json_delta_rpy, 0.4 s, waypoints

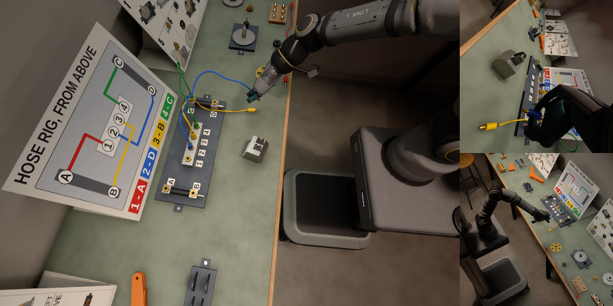R 501 -146 929, 33 -20 -92, 59 81 4, 3, tips 15 27 90, 15 48 92, 5 38 52. Base. Camera 538 267 1476, 2 -38 -92, -100 -9 1

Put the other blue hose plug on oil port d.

{"arm": {"position": {"x": 55.9, "y": -6.0, "z": 13.7}, "rotation": {"roll": -15.9, "pitch": -18.3, "yaw": -4.8}, "grip": 0.00, "thumb": {"thumb_x": 0.9, "thumb_y": 8.5, "thumb_z": -3.9}, "index": {"index_x": 2.0, "index_y": -8.6, "index_z": -5.0}, "middle": {"middle_x": 0.0, "middle_y": -0.5, "middle_z": 0.4}}}
